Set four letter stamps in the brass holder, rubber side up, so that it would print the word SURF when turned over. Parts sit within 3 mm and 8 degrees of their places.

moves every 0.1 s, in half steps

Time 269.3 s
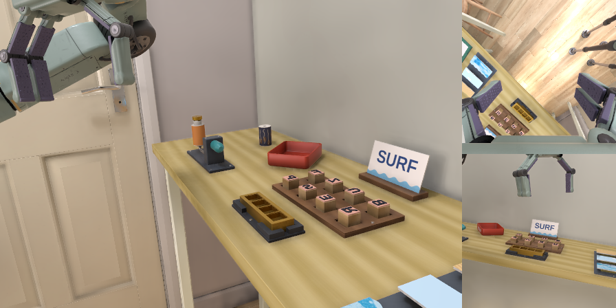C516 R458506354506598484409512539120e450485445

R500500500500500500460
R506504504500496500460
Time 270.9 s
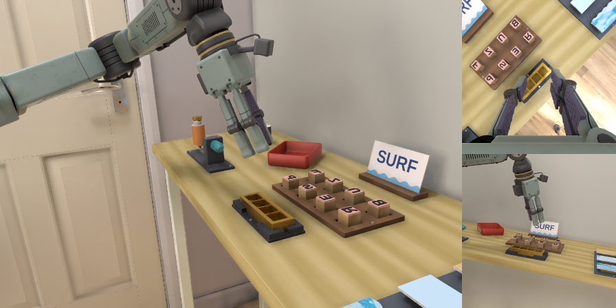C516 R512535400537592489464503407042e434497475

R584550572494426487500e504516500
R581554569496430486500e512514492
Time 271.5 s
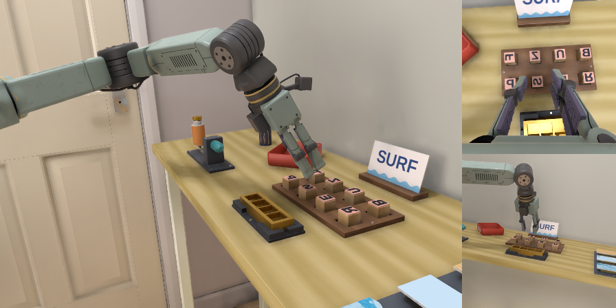C516 R533552419547587516532500405042e439503472

R516520512502480495500
R506508504
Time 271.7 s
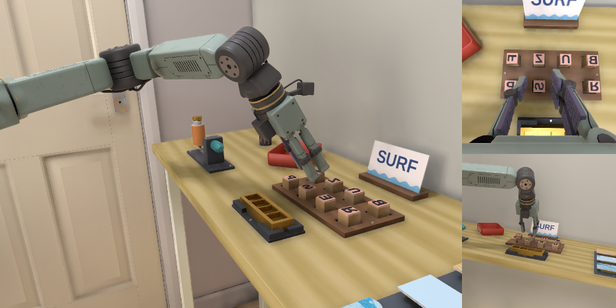C516 R534554420547586519538500407042e440504471

hold
R501500497500500500500
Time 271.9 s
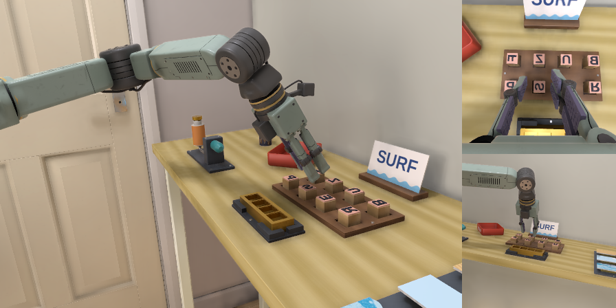C516 R534554420547586519537500407042e440504471

hold
hold
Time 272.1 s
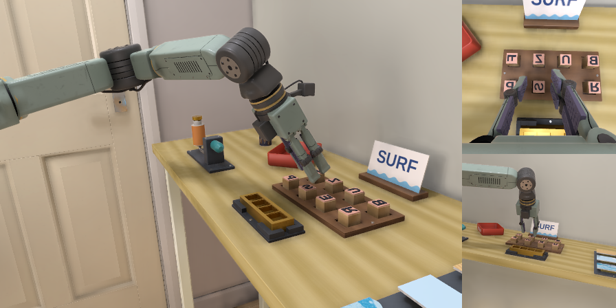C516 R534554420547586519538500407042e440504470

hold
R497510499
R497520499500502500500
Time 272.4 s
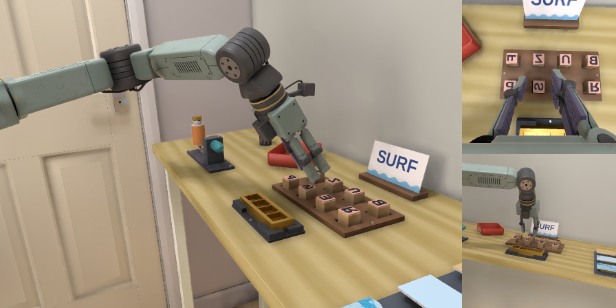C516 R534554420547586519538500407042e440504471

R497530499
R498534501
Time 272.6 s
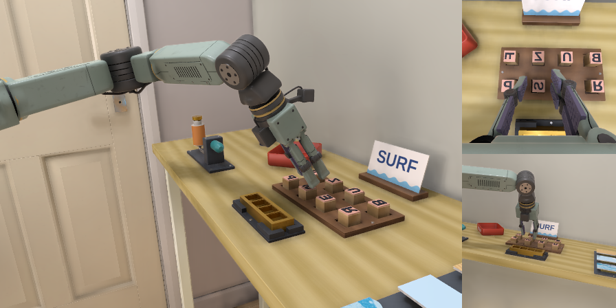C516 R534557420547586519537500407042e440506471

R500528500
R500516500499500498475
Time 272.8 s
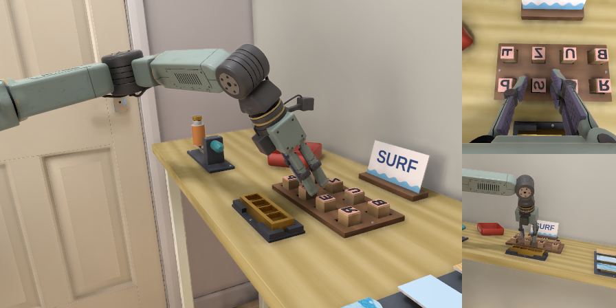C516 R534561420547586519537500407042e440507471

R500508500
hold
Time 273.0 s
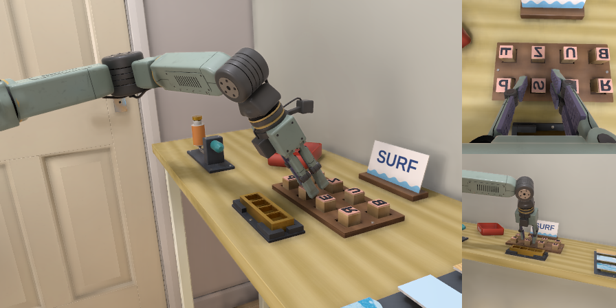C516 R534562420548586518537500407039e440508472

hold
hold
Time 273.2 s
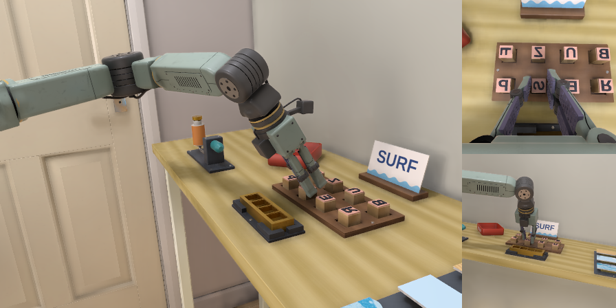C516 R534562420548586518537500407025e440508472

hold
hold
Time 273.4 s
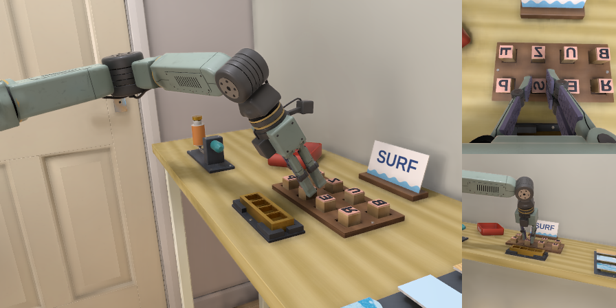C516 R534562420548586518537500407025e440508472

hold
R500488500500500500490
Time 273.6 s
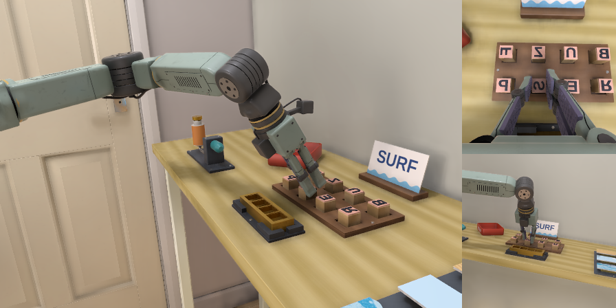C516 R534562420548586518537500407025e440508472

R500474500
R499458498501504502500
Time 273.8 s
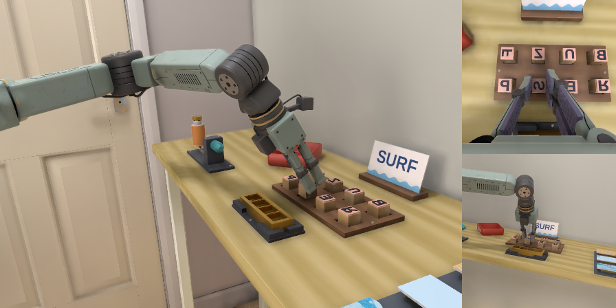C516 R534559420548586518537500407024e440507471

R498450495500508500500
R489450485500524500500
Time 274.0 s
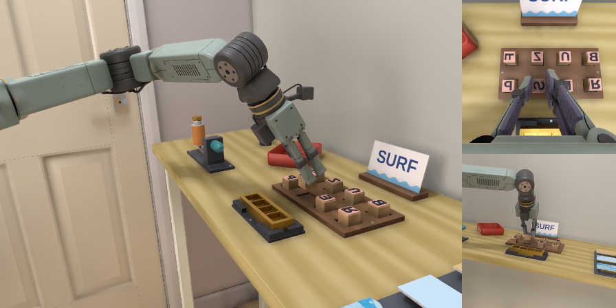C516 R534554419548586517534500406024e439504471

R481458476500544500500
R472474462500566500500
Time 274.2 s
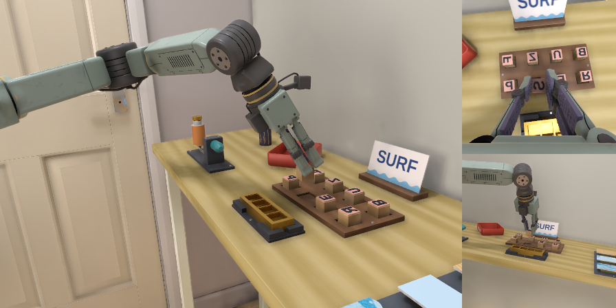C516 R532549417550586510519500402024e437503474

R468490453500580500500
R465500446498588501500
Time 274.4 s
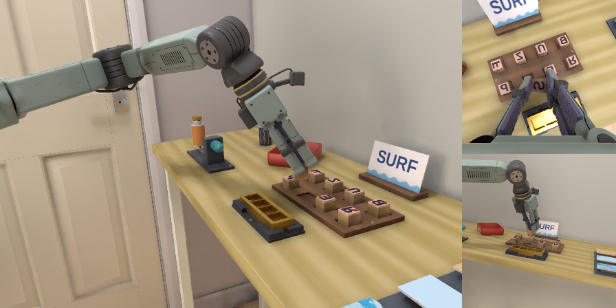C516 R528548412551586496491501400024e433505478

R463502446498590501500
R462500445500592500500
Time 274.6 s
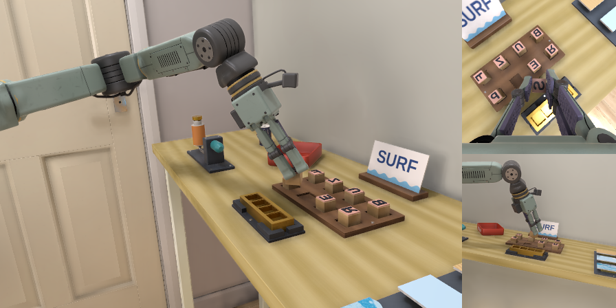C516 R524548406546586479459500409024e431509480

R464500448500588500500e506548499
R464504448500586500500
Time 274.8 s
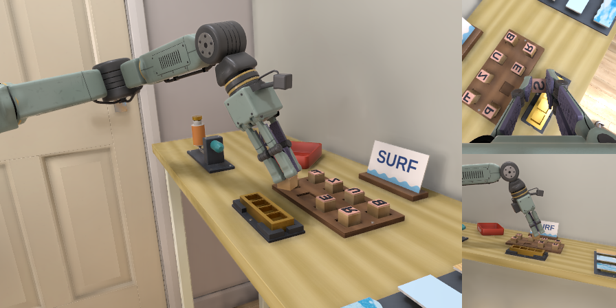C516 R520548401537586466432500427024e432513480

R469508455498576501500
R476512467500558500500
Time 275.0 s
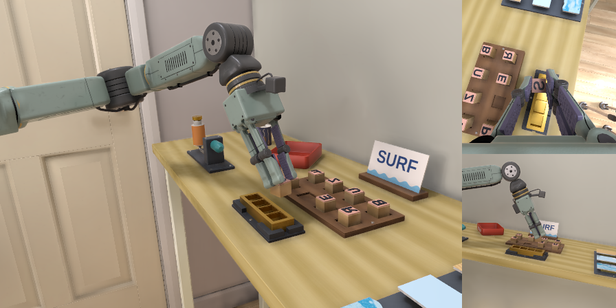C516 R517548396526586456414500449024e434517479

R487516480500536500500
R494512492500516500500
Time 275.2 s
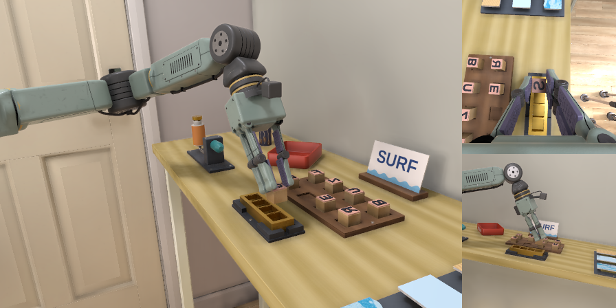C516 R515550393520586453408500462024e435520477

R498508496
R500504500
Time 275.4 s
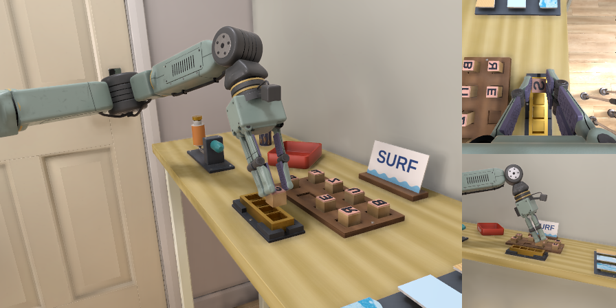C516 R515551393518586452407500464024e436520477

R500502500
hold
hold
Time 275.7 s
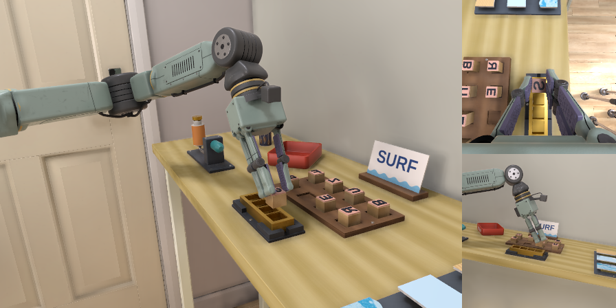C516 R515551393519586452407500464024e436520477

R500510500
R500520500500502500500
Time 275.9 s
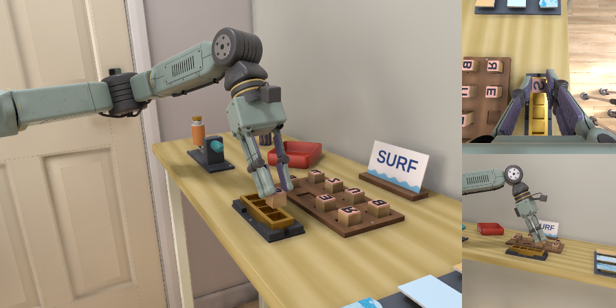C516 R515552393519586452407500464024e436521477

R500524500
R501522502
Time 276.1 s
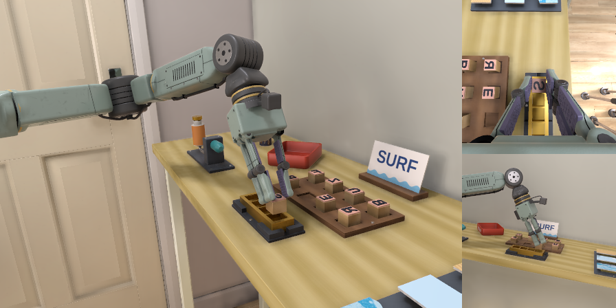C516 R515555393518586452407500464024e435522477

R500522500
R500520500
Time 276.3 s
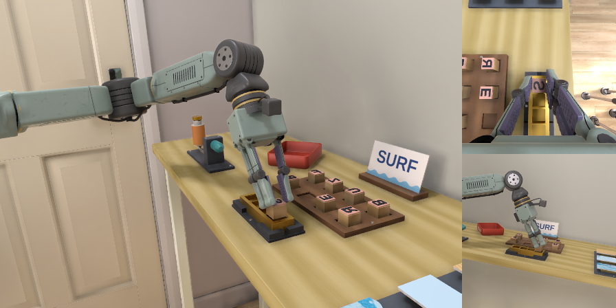C516 R515557393518586452407500464024e435523477

R500516500
R500512500
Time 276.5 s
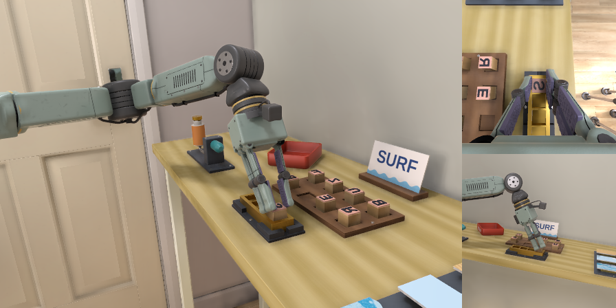C516 R515559393518586452407500464024e435524477

hold
hold
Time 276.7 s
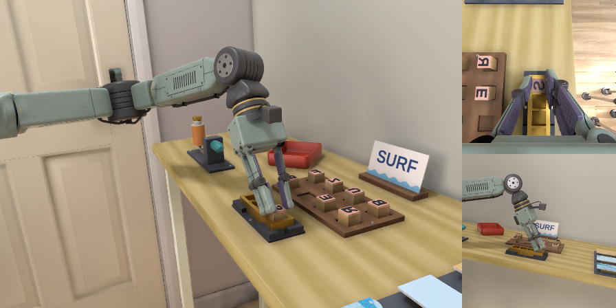C516 R515559393518586452407500464024e435525477

R500504500503500501510
R500504500503500501509
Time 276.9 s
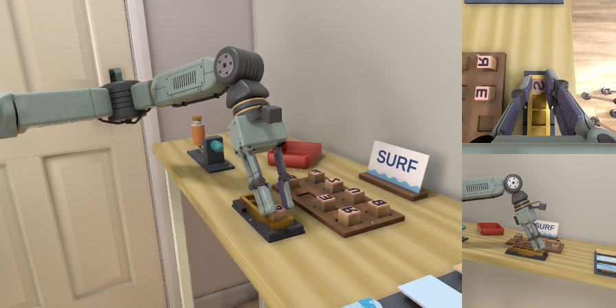C516 R515559393518586453407500464026e435524477

R500502500500500500500
hold
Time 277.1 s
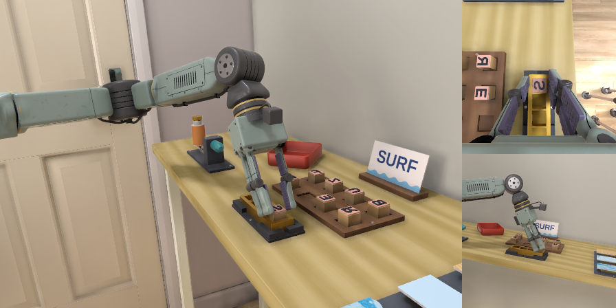C516 R515560393518586453407500464033e435524477

R500498500500500500508
R499490498500500500500
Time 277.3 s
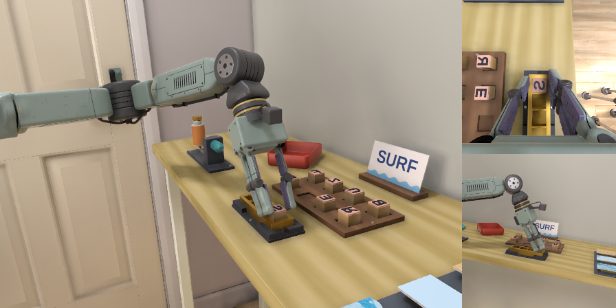C516 R515559393518586453407500464035e435524477

R502478499
R503468501
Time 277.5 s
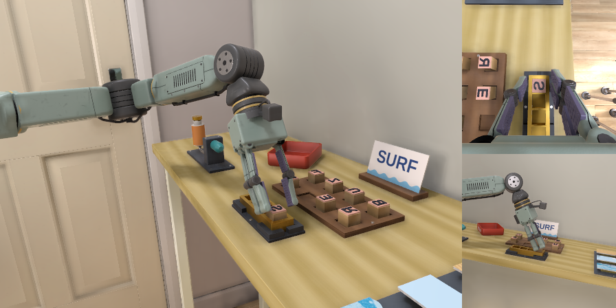C516 R515557393518586453407500464041e435523477

R509462505
R527464512
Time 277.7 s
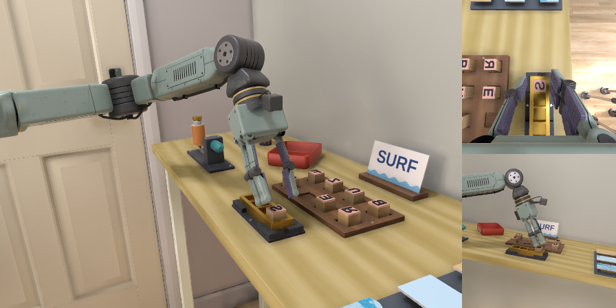C516 R516553393518586453407500464041e436521477

R549470522
R572482534497500499500
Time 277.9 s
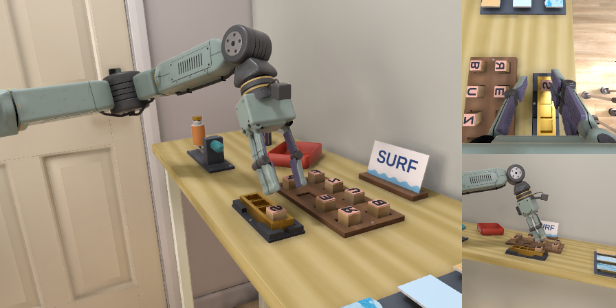C516 R521550396518586453407500464041e438519475

R587494542
R597498546
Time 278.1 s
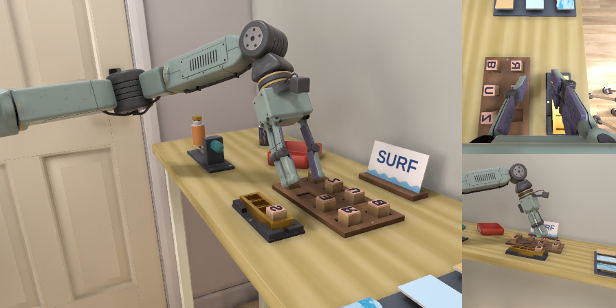C516 R530549400518586452406499465041e442518471

R597500546499500498500
R594504544
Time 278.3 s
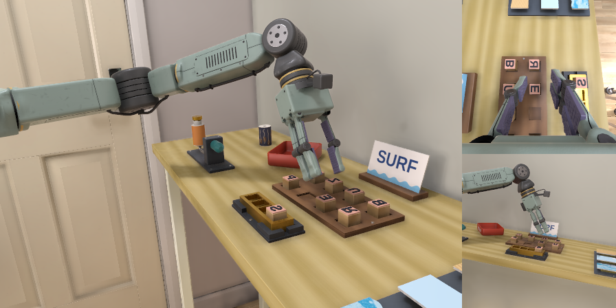C516 R540549405518585451406499465041e447517464

R583510540499498498500
R563520529
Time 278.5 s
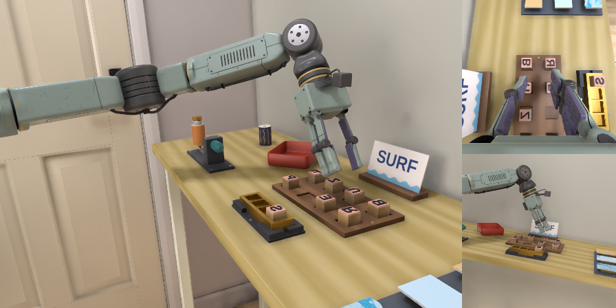C516 R549550409518585450406499465041e452516457

R537528519
R517524510
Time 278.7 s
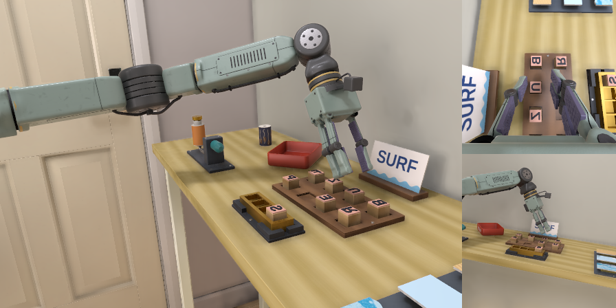C516 R553553411518585450406499465041e454516452

R508516503
R502508499
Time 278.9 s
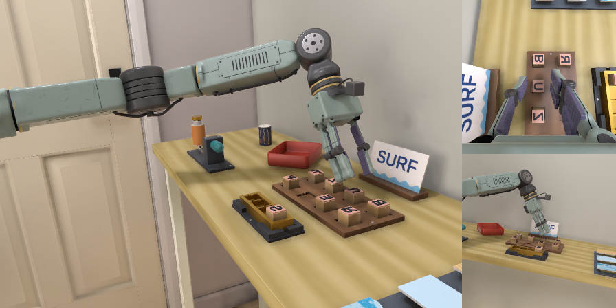C516 R554554412518585451407499465041e454517451

hold
hold
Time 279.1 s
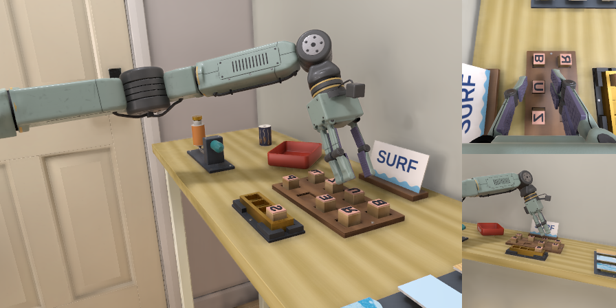C516 R554555412519585451407500464041e454517452

hold
R500508500
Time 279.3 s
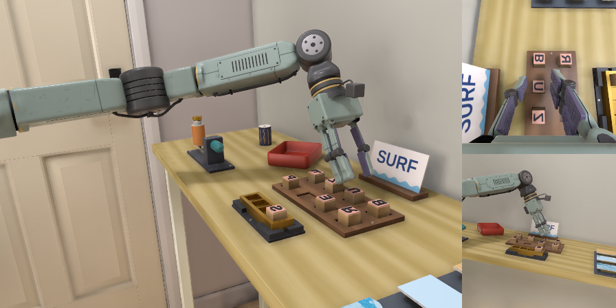C516 R554555412519585451407500464041e454517452

R501516502
R501524502
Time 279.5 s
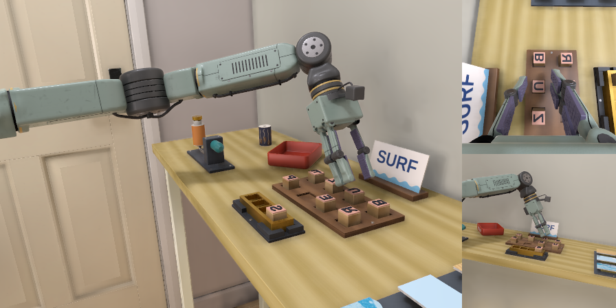C516 R554556412519585451407500464041e454518452

R500528500499500498500
R499524498
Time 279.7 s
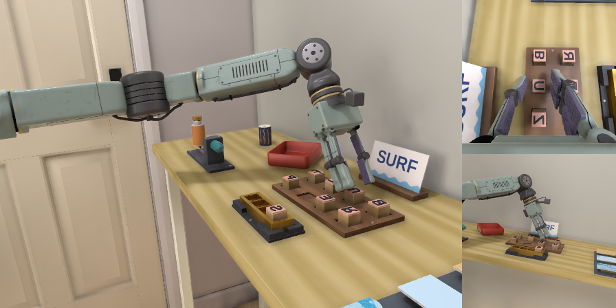C516 R554559412519585451407500464041e454520453

R500516500500500500475
hold
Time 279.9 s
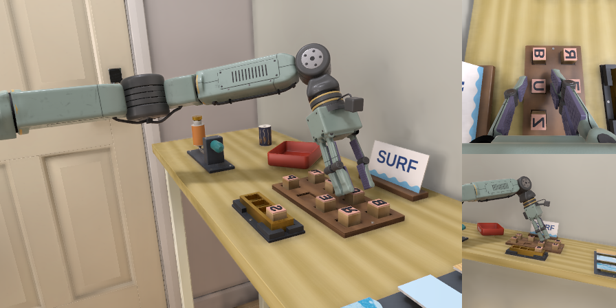C516 R554561412519585451407500464041e453521453

R500502500
R500502500
